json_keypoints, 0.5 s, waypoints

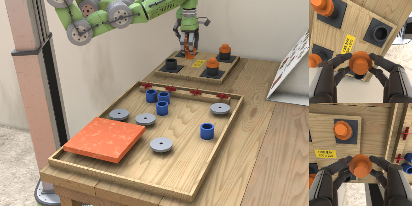R 584 -66 954, 0 -1 -100, -37 -93 1, 38, tips 19 -26 146, 18 28 146, -18 29 146, -18 -28 146. L 584 112 953, 0 0 -100, -100 7 0, 40, tips 19 28 146, 18 -28 146, -18 -28 146, -18 28 146. Base. Camera 425 -1656 1515, -1 89 -46, 100 -2 -5
{"right": {"points": [583.4, -64.5, 1074.0, 594.8, -38.6, 953.9, 573.1, -92.6, 954.2], "thumb": [19.5, -26.4, 146.2], "index": [18.4, 27.9, 146.0], "middle": [-18.4, 29.1, 145.9], "ring": [-18.4, -28.0, 145.8]}, "left": {"points": [584.5, 112.9, 1072.8, 554.4, 114.6, 952.9, 613.8, 110.2, 952.7], "thumb": [19.2, 27.9, 145.6], "index": [18.4, -27.7, 145.8], "middle": [-18.4, -28.2, 145.8], "ring": [-18.4, 28.3, 145.7]}, "base": [0.0, 0.0, 0.000]}

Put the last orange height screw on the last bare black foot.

{"right": {"points": [521.0, 35.5, 1059.1, 514.7, 56.4, 939.1, 527.1, 14.9, 939.0], "thumb": [18.8, -3.9, 138.2], "index": [18.4, -4.2, 132.7], "middle": [-18.4, -3.7, 133.4], "ring": [-18.4, 3.1, 133.9]}, "left": {"points": [595.0, 207.0, 1057.8, 574.3, 200.6, 937.6, 617.5, 213.7, 937.9], "thumb": [18.7, 6.3, 137.7], "index": [21.4, 3.3, 133.8], "middle": [-16.4, 2.8, 133.8], "ring": [-16.4, -2.7, 134.6]}}
